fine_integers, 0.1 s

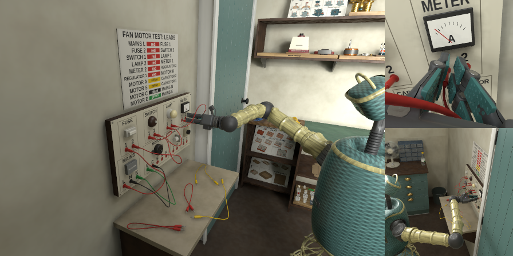R 826 -281 1113, 95 -31 -3, -29 -85 -44, 11. Base. Camera 617 921 1500, 15 -93 -34, -99 -17 2
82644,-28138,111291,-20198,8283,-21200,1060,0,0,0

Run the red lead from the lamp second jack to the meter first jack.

83828,-28513,111270,-20141,8279,-21238,0,2,1,0
